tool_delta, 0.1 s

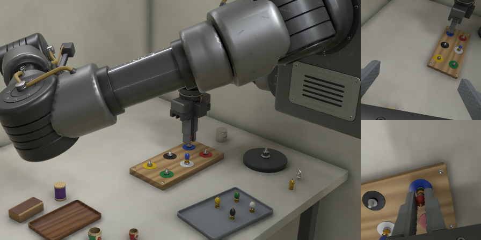R 47 723 1469, 0 100 0, 69 0 72, 12. L -190 529 1214, 28 61 74, 90 11 -43, 110. Base. Camera 771, 1 42 91, 100 -3 0

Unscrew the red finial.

R500500497500500500488 L500501499500500500500
